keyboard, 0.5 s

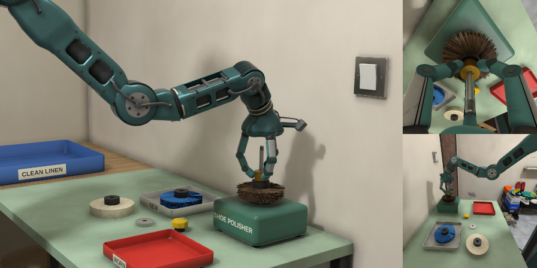R 148 326 1339, 0 100 -1, -63 -1 -77, 25, tips 0 -21 152, 18 11 151, -18 10 151. Base. Camera 479, 0 17 99, 100 -1 0

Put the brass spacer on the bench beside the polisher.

> r65 x15 thumb 0 5 -4 index -6 -3 -6 middle 6 -4 -6
